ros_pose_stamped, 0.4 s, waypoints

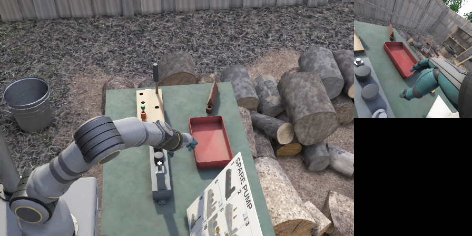R 441 286 136, -11 21 -97, 90 43 -1, 53, tips 12 6 105, 20 72 106, 5 72 106. Base. Camera 351 -682 1194, 6 73 -68, 100 -9 -1
pose: {position: {x: 0.4409, y: 0.2861, z: 0.1357}, orientation: {x: -0.529, y: -0.841, z: -0.060, w: 0.101}}
gripper: {position: 0.0533}
thumb: {thumb_x: 0.0125, thumb_y: 0.0061, thumb_z: 0.1047}
index: {index_x: 0.0202, index_y: 0.0722, index_z: 0.1058}
middle: {middle_x: 0.0052, middle_y: 0.0717, middle_z: 0.1057}
base: {forward: 0.0000, left: 0.0000, turn_left: 0.000}

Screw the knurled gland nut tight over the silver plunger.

pose: {position: {x: 0.5335, y: 0.2507, z: 0.1095}, orientation: {x: -0.712, y: -0.686, z: -0.104, w: 0.106}}
gripper: {position: 0.0530}
thumb: {thumb_x: 0.0126, thumb_y: 0.0069, thumb_z: 0.1046}
index: {index_x: 0.0202, index_y: 0.0724, index_z: 0.1058}
middle: {middle_x: 0.0052, middle_y: 0.0719, middle_z: 0.1057}
base: {forward: 0.0000, left: 0.0001, turn_left: 0.000}
